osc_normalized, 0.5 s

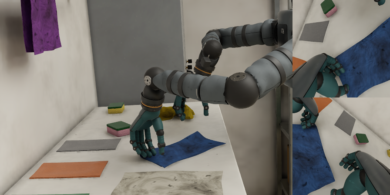R 390 -64 84, -17 3 -99, 98 -12 -17, 64, tips 15 7 124, 21 86 126, 4 86 125, -13 87 122, -28 89 109. L 502 132 30, -22 22 -95, -67 67 31, 30, tips 15 -24 124, 21 -69 125, 4 -69 125, -13 -70 121, -27 -72 109. Camera 380 1201 401, 13 -97 -19, -99 -11 -8

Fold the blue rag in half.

[-0.002, 0.003, 0.001, -0.004, -0.038, 0.093, -0.33, 0.000, 0.000, 0.000, 0.000, 0.000, 0.000, 0.000, 0.000, 0.000, 0.000, 0.000, 0.000, 0.000, 0.000, 0.000, 0.000, 0.002, -0.022, 0.000, 0.000, 0.000, 0.37, 0.000, 0.000, 0.000, 0.000, 0.000, 0.000, 0.000, 0.000, 0.000, 0.000, 0.000, 0.000, 0.000, 0.000, 0.000]
